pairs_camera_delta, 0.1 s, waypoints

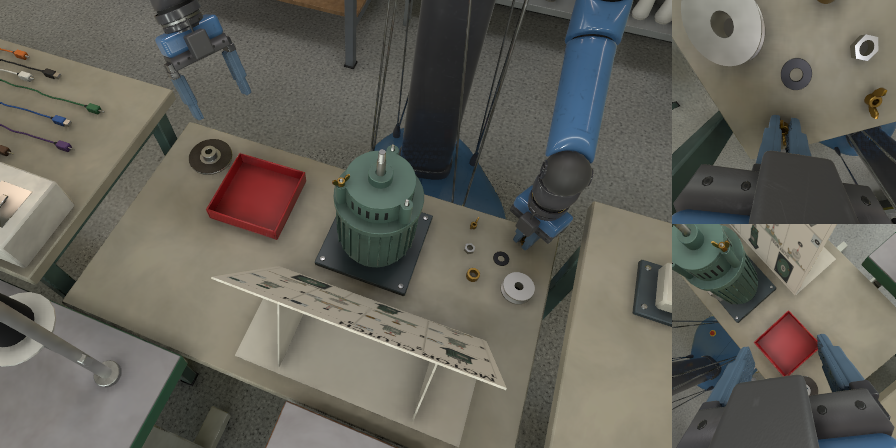R -193 -208 835, 32 78 54, -80 53 -28, 80. L 382 30 1013, 2 51 86, -61 -67 41, 12. Base. Camera 914, -3 -50 -86

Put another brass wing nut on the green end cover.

R: position x=+0 y=+0 z=+0 | L: position x=+0 y=-4 z=-8 rotation rx=+0.1 ry=+0.2 rz=+0.3 grip=-12 | base forward=+0 left=+0 turn_left=+0.0
